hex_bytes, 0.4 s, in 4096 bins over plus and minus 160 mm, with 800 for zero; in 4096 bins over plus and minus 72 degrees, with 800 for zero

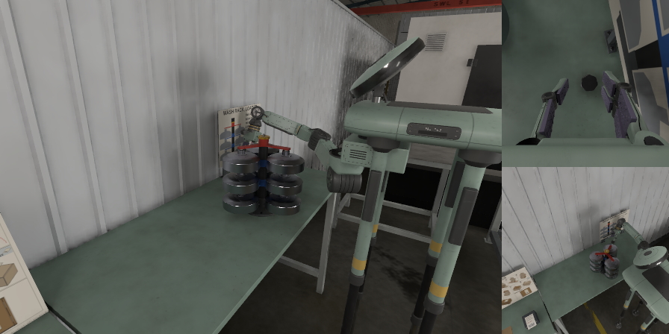R -12 459 1460, -23 94 -24, -69 1 72, 57. Base. Camera 568, 1 33 94, 100 -2 0

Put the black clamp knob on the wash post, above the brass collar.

76984493A80280E7FA856800800800
